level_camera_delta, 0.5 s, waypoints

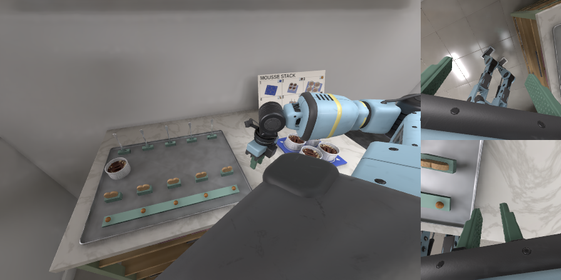R 176 445 362, 1 100 1, 77 -1 64, 28. L -395 203 -126, 0 100 -1, 36 1 93, 110. Base. Head -39 42. Camera 538, 0 67 74, 100 0 0

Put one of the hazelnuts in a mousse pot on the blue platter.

R421536441499458500500 L500500500
